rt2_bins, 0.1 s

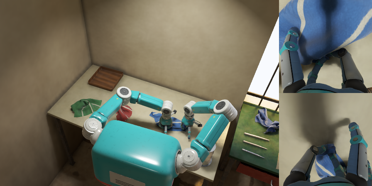R 460 -196 31, 1 -1 -100, -41 91 -1, 0, tips 0 -1 122, 75 0 122, 0 11 121, -75 0 122. L 429 -54 8, 0 -1 -100, 30 -95 1, 0, tips 0 9 118, 81 0 119, 0 -3 115, -80 0 120. Base. Camera -667 -269 1460, 66 24 -71, 35 -94 0

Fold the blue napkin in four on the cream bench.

0 128 128 128 128 128 128 255 128 128 128 128 128 128 128 128 128 128 128 128 128 128 128 128 128 128 255 128 127 128 128 128 128 128 128 128 129 128 129 128 128 128
